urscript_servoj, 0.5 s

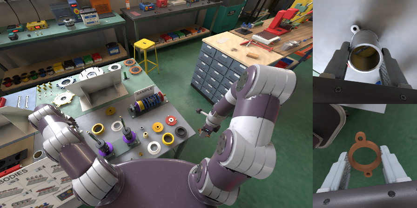R joints 21 16 26 122 1 16 108, 326 -290 938, 0 0 -100, 77 -63 0, 52. L joints 50 75 5 53 0 46 14, 405 601 814, 0 0 -100, -90 44 0, 50. Torso joints 743. Base. Head 0 52. Camera 17 1 1612, 61 0 -79, 0 -100 0
servoj([0.3686, 0.2867, 0.4521, 2.1276, 0.0118, 0.2786, 1.8766]) # right
rq_move(114) # right
servoj([0.8733, 1.3134, 0.0890, 0.9292, -0.0052, 0.8077, 0.2416]) # left
rq_move(118) # left
set_torso([0.743])
set_base([0.000, 0.000, 0.0000])
set_head([-0.0011, 0.9082])

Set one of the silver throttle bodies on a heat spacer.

servoj([0.3674, 0.4219, 0.4598, 2.1106, 0.0189, 0.1507, 1.8707]) # right
rq_move(140) # right
servoj([0.8731, 1.4498, 0.0533, 0.8420, -0.0055, 0.7956, 0.2421]) # left
rq_move(145) # left
set_torso([0.783])
set_base([0.000, 0.000, -0.0001])
set_head([0.0013, 0.9077])
